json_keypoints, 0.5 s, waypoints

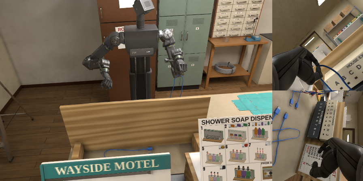R 465 -304 247, 56 -47 -68, 64 76 0, 16, tips 14 19 91, 14 59 91, 5 37 63, -8 34 56, -18 33 51. L 601 196 389, 65 -1 -76, -76 1 -65, 0, tips 14 -33 91, 16 -44 92, 6 -38 53, -8 -36 47, -18 -35 43. Base. Camera 1705 -142 1019, -84 4 -54, 7 100 -4
{"right": {"points": [398.2, -247.3, 328.7, 453.9, -317.5, 246.9, 477.0, -290.1, 247.0], "thumb": [13.7, 19.3, 90.6], "index": [14.1, 59.0, 91.3], "middle": [5.4, 36.5, 62.7], "ring": [-8.4, 33.8, 55.8], "little": [-18.1, 32.5, 50.5]}, "left": {"points": [523.7, 197.5, 480.9, 593.5, 196.5, 382.8, 608.8, 196.4, 395.7], "thumb": [14.1, -33.0, 90.8], "index": [15.8, -44.1, 91.5], "middle": [5.5, -38.2, 52.8], "ring": [-8.4, -35.7, 47.1], "little": [-18.3, -34.9, 42.9]}, "base": [0.0, 0.0, 0.000]}

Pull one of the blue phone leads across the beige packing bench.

{"right": {"points": [398.3, -247.4, 328.6, 453.9, -317.9, 246.8, 477.3, -290.1, 246.9], "thumb": [13.7, 18.8, 91.0], "index": [14.1, 58.9, 91.4], "middle": [5.4, 36.6, 62.9], "ring": [-8.4, 33.8, 56.0], "little": [-17.9, 32.6, 50.6]}, "left": {"points": [523.6, 197.6, 481.1, 593.3, 196.6, 382.8, 609.0, 196.4, 396.1], "thumb": [18.5, -54.7, 74.9], "index": [20.8, -25.2, 75.6], "middle": [5.5, -37.5, 52.4], "ring": [-8.9, -35.2, 47.0], "little": [-18.0, -35.0, 42.9]}, "base": [0.1, -0.2, 0.000]}
